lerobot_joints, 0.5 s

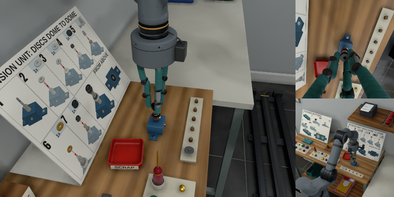R joints 24 -26 40 93 -14 55 -159, 610 -48 92, 0 0 -100, -56 -83 0, 24. Torso joints 796. Camera 494 448 529, 21 -74 -63, -97 -23 -4
{"j1.pos": 23.7, "j2.pos": -25.8, "j3.pos": 40.1, "j4.pos": 92.8, "j5.pos": -14.5, "j6.pos": 55.0, "j7.pos": -158.8, "grip.pos": 18, "t1.pos": 796.0}

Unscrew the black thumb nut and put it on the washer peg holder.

{"j1.pos": 17.6, "j2.pos": -17.5, "j3.pos": 39.0, "j4.pos": 95.2, "j5.pos": -14.0, "j6.pos": 53.3, "j7.pos": -97.6, "grip.pos": 30, "t1.pos": 796.0}
